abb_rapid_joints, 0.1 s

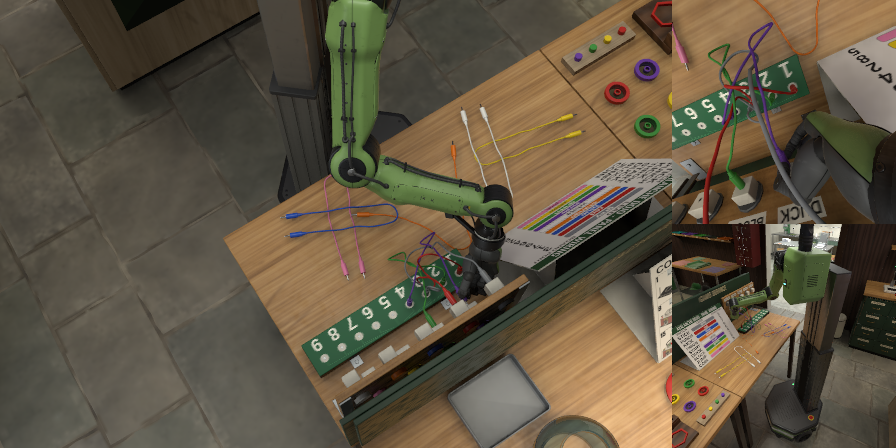R joints -4 37 86 -84 -69, 328 -556 953, -21 -93 -30, 25 24 -94, 1, tips 18 36 106, 18 58 108, 7 45 64, -10 43 56. Torso joints 903. Base. Camera 236 -1007 2512, -12 35 -93, 98 18 -6
MoveAbsJ [-3.9,36.8,85.5,-83.5,-68.9], vmax, fine, tool0;
g_MoveTo 1.1;
Set_thumb [17.9,35.5,106.2];
Set_index [18.3,58.3,107.6];
Set_middle [6.5,44.8,63.7];
Set_ring [-10.5,43.3,56.4];
Set_torso [902.7];
Set_base [0.0,0.0,0.0];

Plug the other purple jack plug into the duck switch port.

MoveAbsJ [-3.4,36.9,85.0,-83.4,-69.1], vmax, fine, tool0;
g_MoveTo 0.0;
Set_thumb [17.9,41.5,103.2];
Set_index [19.3,51.3,103.6];
Set_middle [6.5,44.8,63.8];
